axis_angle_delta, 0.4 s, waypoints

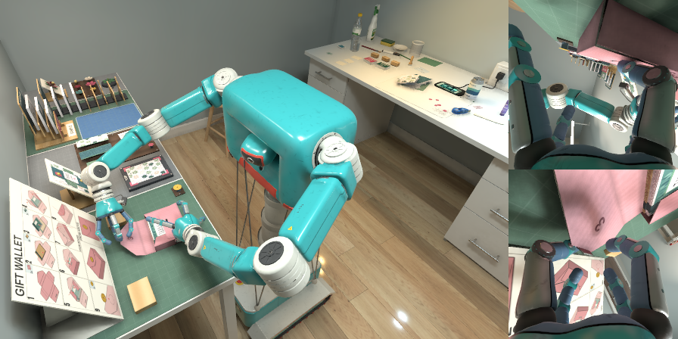R 585 -91 52, 7 70 -71, -9 71 70, 45, tips 0 -30 123, 29 0 123, 0 29 123, -29 0 123. L 404 -41 74, 1 -93 -36, 47 32 -82, 79, tips 0 46 123, 92 0 112, 0 -47 123, -96 0 109. Base. Camera 587 664 881, -43 -62 -66, -82 57 0

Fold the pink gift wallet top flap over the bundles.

right position: -1.1 0.0 2.2; rotation: 0.70 0.71 0.11 4.6; gripper: 4.5; thumb: 0.0 0.0 0.0; index: 0.1 0.0 0.0; middle: 0.0 0.0 0.0; ring: 0.0 0.0 0.0
left position: 0.1 0.0 -0.3; rotation: 0.15 0.92 0.36 0.3; gripper: 8.8; thumb: 0.0 0.9 0.0; index: 0.3 0.0 -0.3; middle: 0.0 0.0 0.0; ring: 0.0 0.0 0.0
base: 0.0 0.0 0.0
